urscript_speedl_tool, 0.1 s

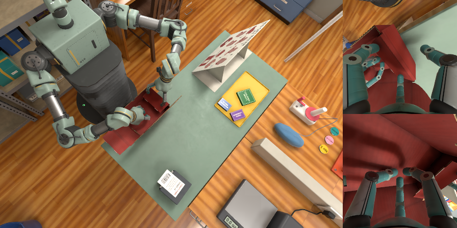R -52 1037 308, 36 88 31, 66 -47 58, 14, tips 0 -14 145, 14 8 147, -14 8 146. L 27 986 410, -19 96 -21, 65 29 70, 100, tips 0 58 147, 52 -28 147, -51 -27 147. Base. Camera 1919, 9 95 29, 100 -10 0

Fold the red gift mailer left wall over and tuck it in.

speedl(in_tool([0.000, 0.000, 0.000, 0.00, 0.00, 0.00]), a=5) # right
rq_move(204) # right
set_thumb([0.000, 0.000, 0.000]) # right
set_index([0.000, 0.000, 0.000]) # right
set_middle([0.000, 0.000, 0.000]) # right
speedl(in_tool([0.002, -0.056, -0.025, 0.00, 0.00, 0.00]), a=5) # left
rq_move(94) # left
set_thumb([0.000, 0.000, 0.000]) # left
set_index([0.000, 0.000, 0.000]) # left
set_middle([0.000, 0.000, 0.000]) # left
set_base([0.000, 0.000, 0.00])
